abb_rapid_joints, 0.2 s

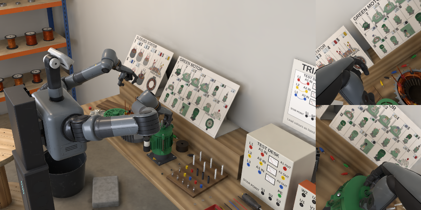R joints 94 72 -94 129 57 -64 86, 557 -106 202, -1 -1 -100, 100 5 -1, 29, tips 16 18 124, 25 63 125, 6 63 124, -14 43 56. L joints 34 62 -12 128 53 -100 52, 546 260 289, -1 0 -100, -99 -11 1, 28, tips 17 -16 108, 27 -78 109, 6 -44 75, -13 -40 66. Torso joints 609. Base. Camera -402 -1595 1292, 46 74 -48, 85 -53 0
T_ROB_R: MoveAbsJ [93.7,72.2,-94.4,128.8,56.9,-63.5,85.5], vmax, fine, tool0;
T_ROB_R: g_MoveTo 28.7;
T_ROB_R: Set_thumb [16.2,17.6,123.6];
T_ROB_R: Set_index [24.9,62.5,125.3];
T_ROB_R: Set_middle [5.6,63.1,123.7];
T_ROB_R: Set_ring [-13.6,43.4,56.1];
T_ROB_L: MoveAbsJ [34.5,61.6,-12.3,127.7,53.0,-100.5,52.0], vmax, fine, tool0;
T_ROB_L: g_MoveTo 28.4;
T_ROB_L: Set_thumb [16.9,-15.7,107.7];
T_ROB_L: Set_index [26.8,-77.5,109.4];
T_ROB_L: Set_middle [5.6,-43.7,74.6];
T_ROB_L: Set_ring [-13.1,-40.5,66.3];
Set_torso [609.3];
Set_base [0.0,0.0,0.0];

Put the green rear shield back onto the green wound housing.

T_ROB_R: MoveAbsJ [92.8,71.9,-94.7,128.6,55.7,-63.0,85.9], vmax, fine, tool0;
T_ROB_R: g_MoveTo 13.8;
T_ROB_R: Set_thumb [21.0,58.7,109.7];
T_ROB_R: Set_index [22.9,40.8,116.4];
T_ROB_R: Set_middle [5.6,45.4,115.0];
T_ROB_R: Set_ring [-13.4,43.5,56.1];
T_ROB_L: MoveAbsJ [34.4,61.6,-12.4,127.6,52.9,-100.4,52.0], vmax, fine, tool0;
T_ROB_L: g_MoveTo 28.6;
T_ROB_L: Set_thumb [17.0,-15.7,107.7];
T_ROB_L: Set_index [26.9,-77.9,109.3];
T_ROB_L: Set_middle [5.6,-43.9,74.4];
T_ROB_L: Set_ring [-13.3,-40.6,66.0];
